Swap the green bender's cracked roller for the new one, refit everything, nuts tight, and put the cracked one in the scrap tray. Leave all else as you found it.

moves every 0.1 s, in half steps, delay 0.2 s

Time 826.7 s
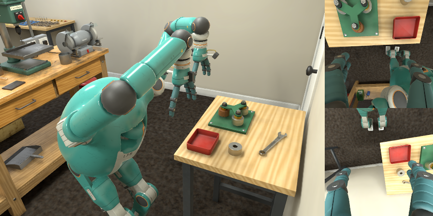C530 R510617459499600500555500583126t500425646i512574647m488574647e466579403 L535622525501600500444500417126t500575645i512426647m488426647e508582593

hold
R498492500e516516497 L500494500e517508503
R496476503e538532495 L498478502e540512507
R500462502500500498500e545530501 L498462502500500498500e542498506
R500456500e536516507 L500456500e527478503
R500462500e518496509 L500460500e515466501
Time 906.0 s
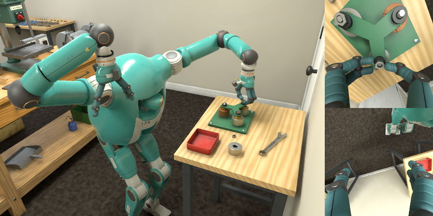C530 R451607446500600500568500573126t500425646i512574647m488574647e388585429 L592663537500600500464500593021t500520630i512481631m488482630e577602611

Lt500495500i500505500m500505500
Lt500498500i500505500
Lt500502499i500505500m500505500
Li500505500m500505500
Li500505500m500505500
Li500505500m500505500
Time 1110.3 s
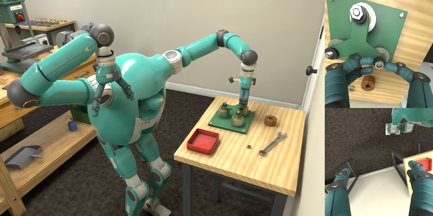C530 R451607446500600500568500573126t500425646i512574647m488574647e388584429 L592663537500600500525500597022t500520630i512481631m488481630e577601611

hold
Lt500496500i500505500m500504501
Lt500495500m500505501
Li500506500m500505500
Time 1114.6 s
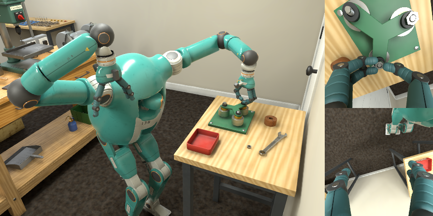C530 R451607446500600500568500573126t500425646i512574647m488574647e388585429 L592663537500600500455500589009t500516629i512490631m488491631e577604611

hold
L498500500500496500500t500496498i500505497m500504497
L498500500500484500500t500499499i500502499m500502499
L498500500500444500500t500501500i500499500m500499500e498492500
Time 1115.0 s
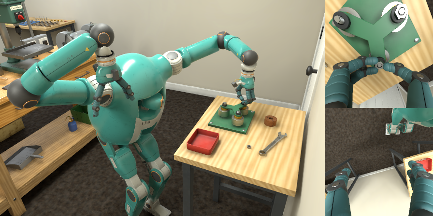C530 R451607446500600500568500573126t500425646i512574647m488574647e388585429 L592664537500600500466500594009t500517629i512490631m488491631e577604611

L498500500500404500500t500502500i500498500m500498500
L498500500502386500500t500504500i500496500m500497500
L500502500502382498500t500505500i500495500m500496500
L500500500502382498500i500493500m500492499
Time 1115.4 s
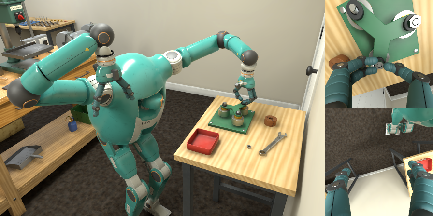C530 R451607446500600500568500573126t500425646i512574647m488574647e388584429 L592663537500600500432500574012t500518629i512489631m488489631e577603611

L500500500500382498500t500499500m500492499
L500500500500380498500m500495499e498494500
L500500500502380500500m500499500
L502498500502382500500
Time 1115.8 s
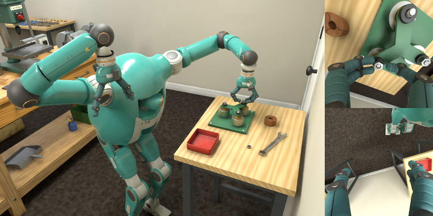C530 R451607446500600500568500573126t500425646i512574647m488574647e388584429 L592664537500600500400500495022t500522629i512483631m488482631e577604611

L502500500502382498500
L500500500502382498500
L500500500500382498500e498494500
L500500500500382498500
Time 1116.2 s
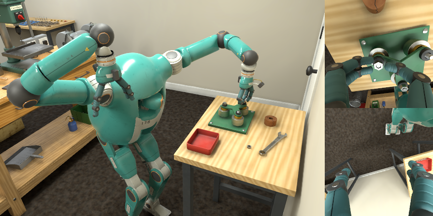C530 R451607446500600500568500573126t500425646i512574647m488574647e388584429 L592664537500600500441500419021t500520629i512482631m488481630e577603611

L500500500500382500500
L500500500502382500500
L500500500502382498500
L500500500502382498500
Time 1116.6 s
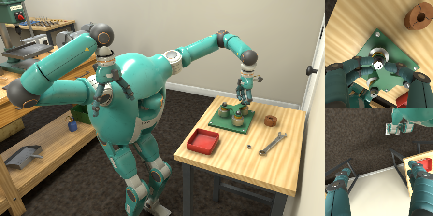C530 R451607446500600500568500573126t500425646i512574647m488574647e388584429 L592664537500600500525500403021t500520629i512481631m488481630e577602611

L500500502500382500500e498492498
L500500500500382500500
L500500500502382498500
L500500500502382500500
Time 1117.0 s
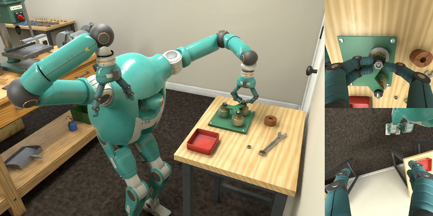C530 R451607446499600500568500573126t500425646i512574647m488574647e388584429 L592664537500600500591500458021t500520629i512481631m488481630e577602611

L500500500502382500500
L500500500502382498500
L500500500502382498500
L500500500500382498500e498492498
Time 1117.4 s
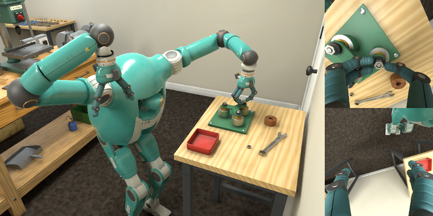C530 R451607446500600500568500573126t500425646i512574647m488574647e388584429 L592664537500600500590500544021t500520629i512481631m488481630e577602611

L500500500500390500500
L498498500500430500500
L500500500500474500500
hold
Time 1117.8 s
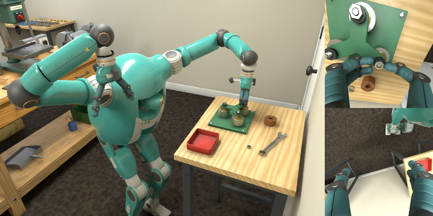C530 R451607446499600500568500573126t500425646i512574647m488574647e388585429 L592664537500600500526500597021t500520629i512481631m488481630e577601611

L500500500
Lt500496500i500505500m500504500
Lt500495500m500505500
Li500505500m500505500
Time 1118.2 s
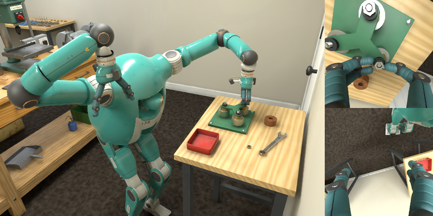C530 R451607446500600500568500573126t500425646i512574647m488574647e388585429 L592664537500600500514500599021t500520629i512482631m488481630e577601611

Lt500502500i500505500m500505500
Li500505500m500505500
Lt500502500i500505500m500505500
Li500506500m500505500
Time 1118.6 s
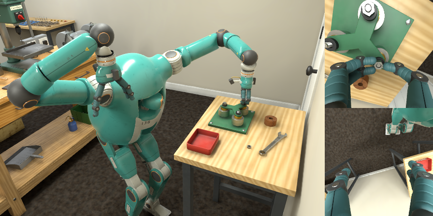C530 R451607446500600500568500573126t500425646i512574647m488574647e388585429 L592663538500600500514500599013t500518630i512488631m488487631e576601611

Li500500499m500505500
Lt500496499i500502498m500501499
Lt500492497i500504497m500503497
Lt500490495i500507496m500506495
Lt500493497i500506497m500505497
L500502500500508500500
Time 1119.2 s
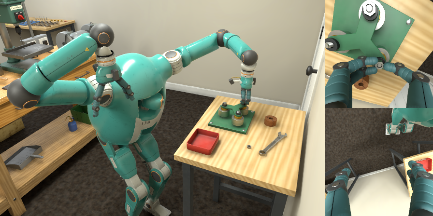C530 R451607446500600500568500573126t500425646i512574647m488574647e388585429 L592663537500600500514500599010t500517629i512490631m488490631e577601611

L500502500500548500500m500506496
L500502502500594500500t500494497i500507497
L500502502500614500500t500493496i500507496m500507496
L502500500500618502500i500508496
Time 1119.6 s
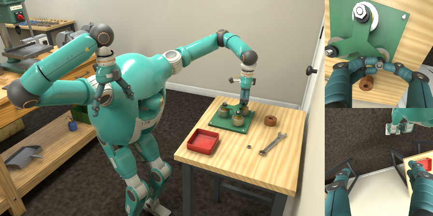C530 R451607446500600500568500573126t500425646i512574647m488574647e388585429 L592663537500600500538500592010t500517629i512490631m488490631e577601611

L502500500498618502500t500492496m500508495
L502500500498618500500e498494500
L502500500498618500500
L502500500498620500500
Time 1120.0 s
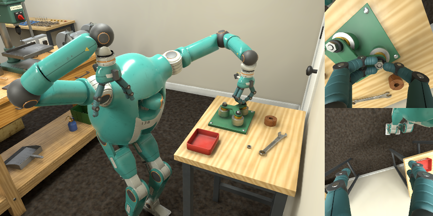C530 R451607446500600500568500573126t500425646i512574647m488574647e388585429 L592663538500600500596500529010t500517629i512490631m488490631e577602611

L502500498498620500500
L502500498498618500500
L502500498498618502500
L501500496498618502500
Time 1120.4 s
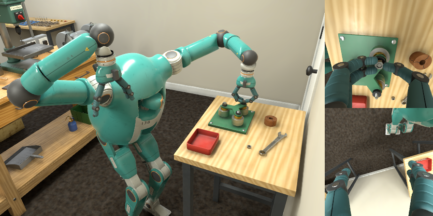C530 R451607446500600500568500573126t500425646i512574647m488574647e388585429 L592663538500600500583500444010t500517629i512490631m488490631e577602611

L501500496498618500500
L501500496498620500500e500496498
L501500496498620500500
L499500496498618502500
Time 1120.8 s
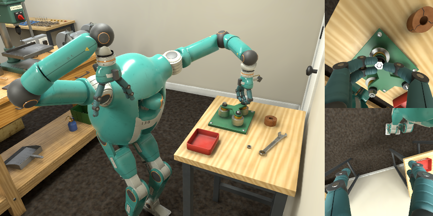C530 R451607447500600500568500573126t500425646i512574647m488574647e388585429 L592664538500600500510500400010t500516629i512490631m488490631e577603611

L499500496498618502500
L499500496498620502500
L497500496498620502500
L497500496498618502500e500498500
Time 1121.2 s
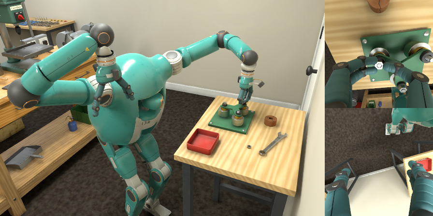C530 R451607446500600500568500573126t500425646i512574647m488574647e388585429 L592664538500600500429500430010t500516629i512490631m488490631e577603611

L497500496498618502500
L497500496498612502500
L498500498498570502500
L498500498500526500500
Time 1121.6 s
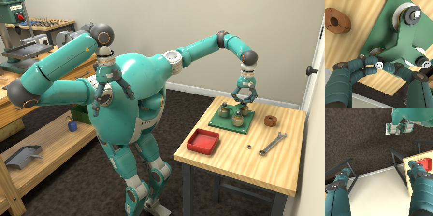C530 R451607446500600500568500573126t500425646i512574647m488574647e388584429 L592664537500600500400500510010t500517629i512490631m488490631e577603611

L498500498500504500500
hold
L498500498500504502500
L498500498500528502500
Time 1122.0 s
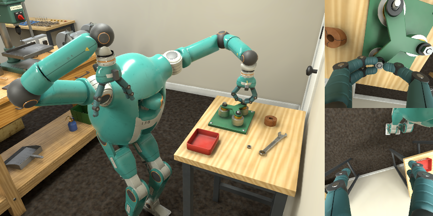C530 R451607446499600500568500573126t500425646i512574647m488574647e388584429 L592664537500600500405500531010t500517629i512490631m488490631e577603611

L498500498500554500500
L498500498498568500500
L498500498498566502500
L498500500500540502500
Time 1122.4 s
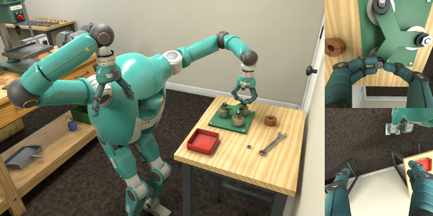C530 R451607446500600500568500573126t500425646i512574647m488574647e388584429 L592664537501600500417500555010t500517629i512490631m488490631e577604611

L498500500500514500500
hold
hold
L498500500500496500500t500496498i500505498m500505497
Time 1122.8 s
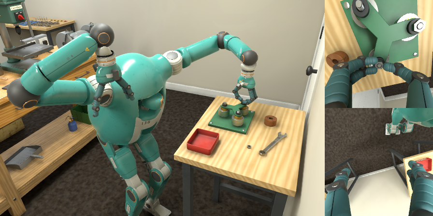C530 R451607446500600500568500573126t500425646i512574647m488574647e388584429 L592664537500600500433500574010t500517629i512490631m488490631e577604611

L498500498500484500500t500501500i500501500m500501500
L498500498502448500500t500502500i500498500m500499500e499490496
L498500500502412500500t500503500i500497500m500497500
L500500500502392500500t500504500i500495500m500496500
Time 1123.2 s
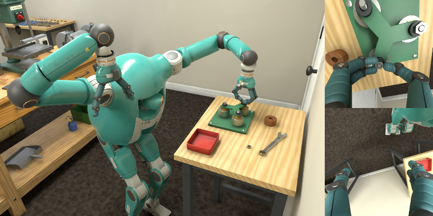C530 R451607446500600500568500573126t500425646i512574647m488574647e388584429 L592664537500600500426501567011t500517629i512490631m488489631e577604611

L500500500500390500500i500492500m500493499
L500500500500390498500t500501500m500494499
L500500500502390498500t500499500m500496499
L502500500502390498500i500499499
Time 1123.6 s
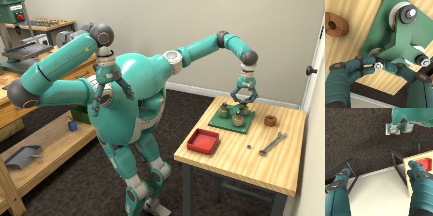C530 R451607446500600500568500573126t500425646i512574647m488574647e388585429 L592664537500600500400500495020t500521629i512484631m488483631e577603611

L502500500502390498500m500501500
L500500500500390500500m500501500
L500500500500390500500e498494500
L500498502502388498500
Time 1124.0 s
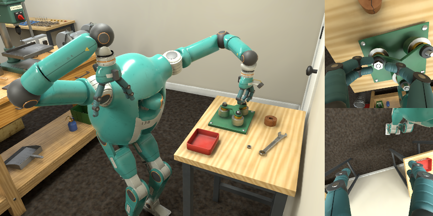C530 R451607446500600500568500573126t500425646i512574647m488574647e388585429 L592664537500600500436500423021t500520629i512482630m488481630e577603611

L500498500502388498500
L500500500500390498500
L502502500500390500500
L500500500502390500500
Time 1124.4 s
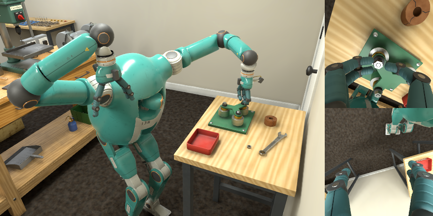C530 R451607446500600500568500573126t500425646i512574647m488574647e388585429 L592663537500600500513500401021t500520629i512482630m488482630e577602611

L500500500502390500500e499492496
L500500500502390498500
L500500500500390498500
L500500500500390500500
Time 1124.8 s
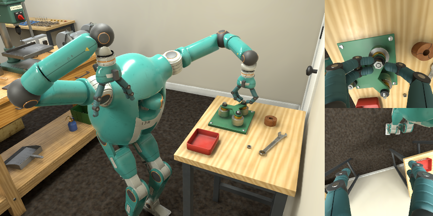C530 R451607446499600500568500573126t500425646i512574647m488574647e388585429 L592664537500600500582500442021t500520629i512482630m488482630e577602611

L500500502502390500500
L500500500502390500500
L498500500502390498500
L498500500502390498500
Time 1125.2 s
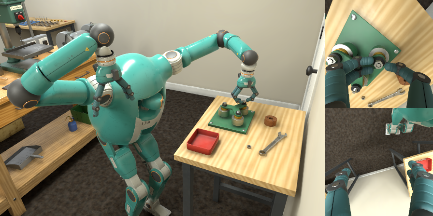C530 R451607446500600500568500573126t500425646i512574647m488574647e388585429 L592664538500600500598500521021t500520629i512482630m488482630e577602611

L500500500500390498500e498494500
L500500500500390500500
L500500500500396500500
L500500500502436500500
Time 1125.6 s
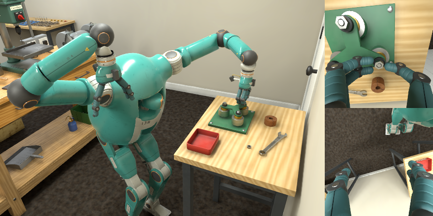C530 R451607446500600500568500573126t500425646i512574647m488574647e388585429 L592663537500600500551500586021t500520629i512482630m488482630e577602611

L500500500500478500500
L500500500500496500500
L500500500
hold
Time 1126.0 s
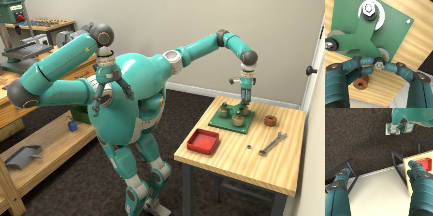C530 R451607446500600500568500573126t500425646i512574647m488574647e388585429 L592664537500600500514500599021t500520629i512482630m488482630e577601611

Lt500496500i500504500m500504500
Lt500495500i500505500m500505500
Lm500505500
Lt500501500i500505500m500505500
Li500505500m500505500
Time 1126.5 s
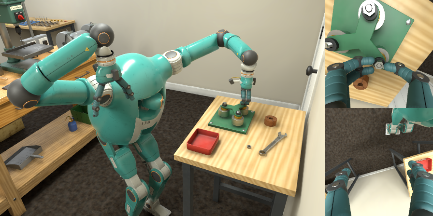C530 R451607446500600500568500573126t500425646i512574647m488574647e388585429 L592664537500600500514500599016t500517629i512484630m488484630e577601611

Li500505500m500505500
Li500505500m500501500
Li500505500m500499500
Lt500497499i500501499m500502499
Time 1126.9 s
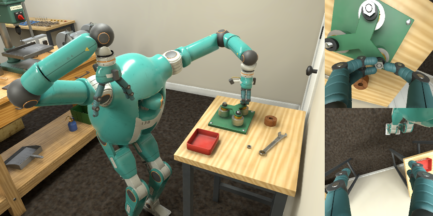C530 R451607446500600500568500573126t500425646i512574647m488574647e388585429 L592663537500600500514500599012t500518629i512490630m488489631e577601611

Lt500494498i500503498m500505498
Lt500491496i500505496m500507497
Lt500493497m500506497
L500500500500508500500t500494497
L500500500500548500500
L500502502498592500500
